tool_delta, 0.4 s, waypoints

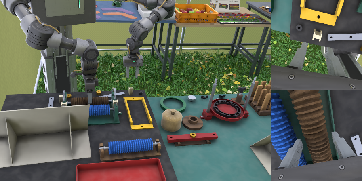R -186 866 1255, 0 100 1, -17 -1 99, 64. L 38 825 1445, 0 100 0, -98 0 -18, 40. Base. Camera 957, 4 54 84, 100 -7 0

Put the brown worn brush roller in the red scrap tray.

R501500528500499499460 L500501500499500500500 B500500501
